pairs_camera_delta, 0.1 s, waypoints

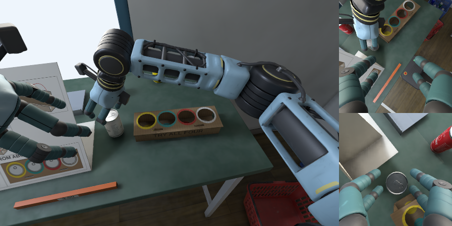R -189 -9 493, -39 47 79, 39 -69 61, 53, tips 19 -35 131, 19 35 131, -19 35 131, -19 -33 131. L -173 20 269, 34 31 89, 73 51 -46, 70, tips 19 42 131, 19 -44 131, -19 -44 131, -19 43 131. Base. Head -12 48. Camera 472, 0 -67 -74

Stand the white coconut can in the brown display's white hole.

R: position x=+0 y=+23 z=+20 rotation rx=+0.3 ry=+0.1 rz=-0.2 grip=-1 thumb thumb_x=+0 thumb_y=+0 thumb_z=+0 index index_x=+0 index_y=+0 index_z=+0 middle middle_x=+0 middle_y=+0 middle_z=+0 ring ring_x=+0 ring_y=-1 ring_z=+0 | L: position x=+0 y=-1 z=+0 rotation rx=+0.2 ry=-0.7 rz=-0.5 thumb thumb_x=+0 thumb_y=+0 thumb_z=+0 index index_x=+0 index_y=+0 index_z=+0 middle middle_x=+0 middle_y=+0 middle_z=+0 ring ring_x=+0 ring_y=+0 ring_z=+0 | base forward=+0 left=+0 turn_left=+0.0 | head pan=+0.7 tilt=+0.1
